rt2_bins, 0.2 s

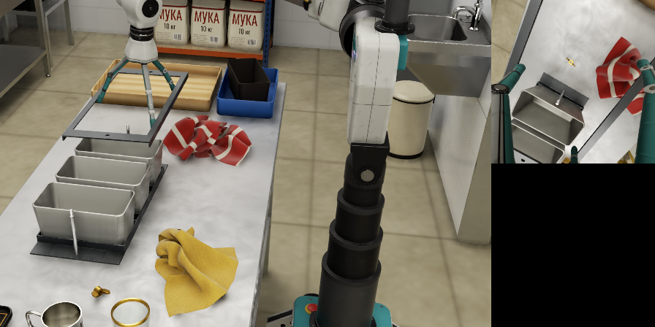R 613 -117 149, 8 0 -100, -100 3 -8, 175, tips 0 -111 194, 113 68 182, -114 69 181. Base. Camera 173 1416 926, 8 -85 -51, -99 -11 3

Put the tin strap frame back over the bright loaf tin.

0 129 172 128 128 128 128 0 128 128 128 128 128 128 128 128 128 128 128 128
